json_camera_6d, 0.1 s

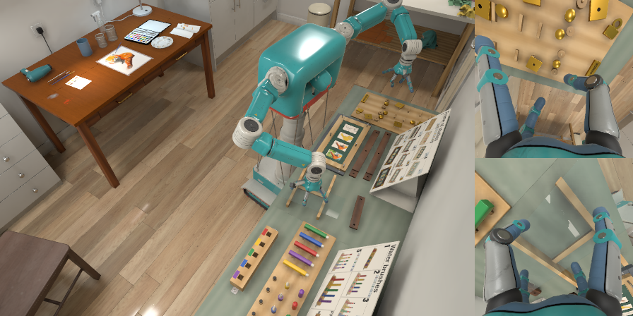R 310 157 1385, 4 64 77, 47 -69 55, 93, tips 0 -54 124, 77 0 122, 0 52 124, -77 0 122. L 849 -398 1705, 4 64 77, -87 40 -29, 45, tips 0 29 123, 96 0 109, 0 -29 123, -96 0 108. Base. Camera 1246, -4 -64 -77
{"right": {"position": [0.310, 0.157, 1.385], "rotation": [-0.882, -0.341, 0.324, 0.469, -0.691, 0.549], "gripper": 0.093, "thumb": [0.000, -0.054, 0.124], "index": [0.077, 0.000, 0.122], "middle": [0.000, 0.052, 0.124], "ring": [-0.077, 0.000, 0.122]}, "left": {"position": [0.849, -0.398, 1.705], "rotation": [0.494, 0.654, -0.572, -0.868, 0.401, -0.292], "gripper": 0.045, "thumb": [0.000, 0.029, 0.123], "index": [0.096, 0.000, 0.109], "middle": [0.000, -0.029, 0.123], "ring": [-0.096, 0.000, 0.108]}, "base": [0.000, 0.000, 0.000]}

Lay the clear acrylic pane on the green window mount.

{"right": {"position": [0.312, 0.154, 1.387], "rotation": [-0.890, -0.327, 0.317, 0.454, -0.699, 0.553], "gripper": 0.078, "thumb": [0.000, -0.045, 0.123], "index": [0.076, 0.000, 0.122], "middle": [0.000, 0.038, 0.123], "ring": [-0.077, 0.000, 0.122]}, "left": {"position": [0.849, -0.398, 1.706], "rotation": [0.494, 0.654, -0.572, -0.868, 0.401, -0.292], "gripper": 0.045, "thumb": [0.000, 0.029, 0.123], "index": [0.097, 0.000, 0.109], "middle": [0.000, -0.029, 0.123], "ring": [-0.096, 0.000, 0.109]}, "base": [0.000, 0.000, 0.000]}
